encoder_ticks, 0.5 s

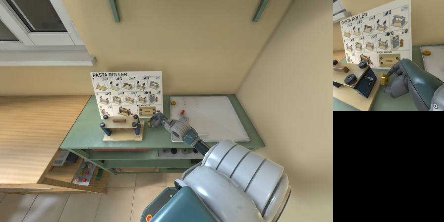R joints -22 26 6 128 22 -46 69, 456 -209 62, 48 60 -65, 78 -62 0, 14, tips 16 27 124, 16 67 125, 6 45 63, -10 43 56, -22 42 51. Torso joints 722. Base. Head -39 50. Camera 111 -52 618, 50 -40 -77, -63 -78 0
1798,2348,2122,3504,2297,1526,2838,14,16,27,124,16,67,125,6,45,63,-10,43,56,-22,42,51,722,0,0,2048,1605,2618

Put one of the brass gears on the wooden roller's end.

1789,2334,2085,3514,2261,1575,2886,0,18,44,120,18,51,120,6,45,63,-10,43,56,-21,42,51,722,0,0,2048,1605,2618
